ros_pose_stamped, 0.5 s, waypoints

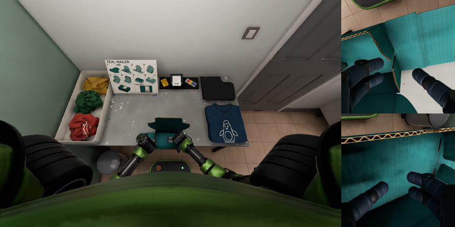R 324 -8 45, 19 48 -86, -5 88 48, 26, tips 0 -22 145, 12 21 147, -12 21 146. L 315 150 98, 23 -19 -95, 41 91 -8, 40, tips 0 29 146, 12 -28 147, -12 -28 147. Base. Head 0 65. Camera 92 0 1022, 43 0 -90, 0 -100 0
right_pose: {position: {x: 0.3244, y: -0.0081, z: 0.0453}, orientation: {x: -0.003, y: 0.964, z: 0.248, w: 0.097}}
right_gripper: {position: 0.0261}
right_thumb: {thumb_x: 0.0000, thumb_y: -0.0223, thumb_z: 0.1451}
right_index: {index_x: 0.0115, index_y: 0.0206, index_z: 0.1470}
right_middle: {middle_x: -0.0115, middle_y: 0.0212, middle_z: 0.1465}
left_pose: {position: {x: 0.3145, y: 0.1499, z: 0.0983}, orientation: {x: 0.201, y: 0.968, z: -0.071, w: 0.135}}
left_gripper: {position: 0.0397}
left_thumb: {thumb_x: 0.0000, thumb_y: 0.0287, thumb_z: 0.1459}
left_index: {index_x: 0.0115, index_y: -0.0281, index_z: 0.1468}
left_middle: {middle_x: -0.0115, middle_y: -0.0280, middle_z: 0.1470}
base: {forward: 0.0000, left: 0.0000, turn_left: 0.000}
head: {pan: 0.002, tilt: 1.131}

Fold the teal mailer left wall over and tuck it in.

right_pose: {position: {x: 0.3240, y: -0.0097, z: 0.0199}, orientation: {x: -0.004, y: 0.963, z: 0.250, w: 0.098}}
right_gripper: {position: 0.0266}
right_thumb: {thumb_x: 0.0000, thumb_y: -0.0224, thumb_z: 0.1451}
right_index: {index_x: 0.0115, index_y: 0.0208, index_z: 0.1470}
right_middle: {middle_x: -0.0115, middle_y: 0.0213, middle_z: 0.1464}
left_pose: {position: {x: 0.2505, y: 0.2522, z: 0.0514}, orientation: {x: 0.378, y: 0.900, z: 0.096, w: 0.195}}
left_gripper: {position: 0.0403}
left_thumb: {thumb_x: 0.0000, thumb_y: 0.0288, thumb_z: 0.1458}
left_index: {index_x: 0.0115, index_y: -0.0283, index_z: 0.1472}
left_middle: {middle_x: -0.0115, middle_y: -0.0281, middle_z: 0.1470}
base: {forward: 0.0000, left: 0.0001, turn_left: 0.000}
head: {pan: 0.001, tilt: 1.128}
